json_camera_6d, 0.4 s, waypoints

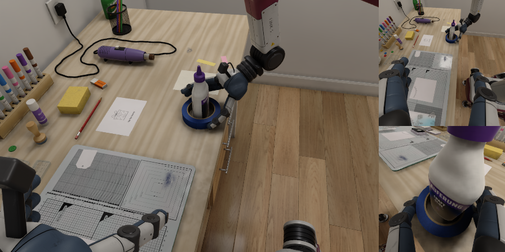R 38 -47 817, -75 64 16, -52 -71 47, 111, tips 0 -55 149, 23 74 147, 0 74 147, -23 63 148. L -110 96 320, 10 -17 98, 99 11 -8, 126, tips 0 76 145, 23 -74 147, 0 -74 147, -23 -74 147. Camera 1362, -7 -67 -74
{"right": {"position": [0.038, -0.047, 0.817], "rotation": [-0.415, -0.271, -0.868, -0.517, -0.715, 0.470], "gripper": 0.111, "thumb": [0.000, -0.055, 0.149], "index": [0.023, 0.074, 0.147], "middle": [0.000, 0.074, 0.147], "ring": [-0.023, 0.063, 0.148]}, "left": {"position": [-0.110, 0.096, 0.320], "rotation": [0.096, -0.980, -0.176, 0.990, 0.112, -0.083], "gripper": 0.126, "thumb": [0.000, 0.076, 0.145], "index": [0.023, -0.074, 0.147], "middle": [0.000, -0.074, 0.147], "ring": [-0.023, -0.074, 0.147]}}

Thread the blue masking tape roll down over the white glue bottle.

{"right": {"position": [0.038, -0.047, 0.817], "rotation": [-0.415, -0.264, -0.870, -0.518, -0.718, 0.465], "gripper": 0.113, "thumb": [0.000, -0.057, 0.149], "index": [0.023, 0.074, 0.147], "middle": [0.000, 0.074, 0.147], "ring": [-0.023, 0.064, 0.148]}, "left": {"position": [-0.110, 0.096, 0.320], "rotation": [0.096, -0.980, -0.176, 0.990, 0.112, -0.083], "gripper": 0.126, "thumb": [0.000, 0.076, 0.145], "index": [0.023, -0.074, 0.147], "middle": [0.000, -0.074, 0.147], "ring": [-0.023, -0.074, 0.147]}}
